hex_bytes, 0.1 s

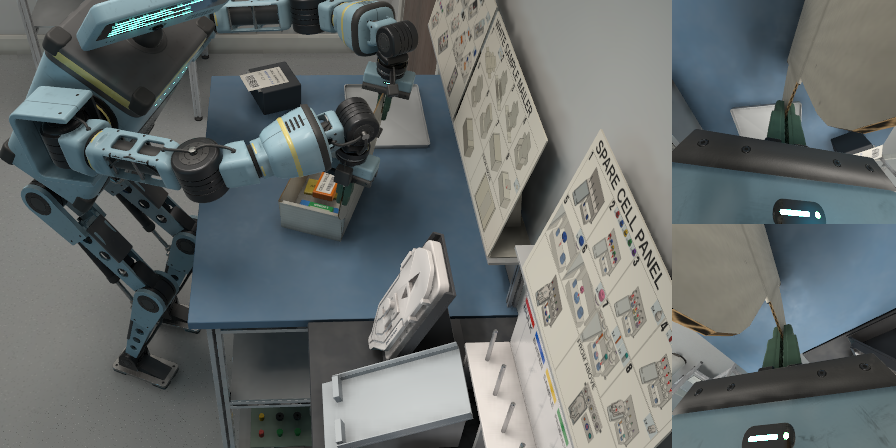R 51 1135 1185, -9 100 3, 93 9 -36, 2. L 143 1138 1478, -9 100 3, -97 -9 23, 2. Base. Camera 1318, 2 72 70, 100 -3 0

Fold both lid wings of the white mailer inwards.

8057AB8007EF80C943FFE80284F80081080C6BCFFF800800800
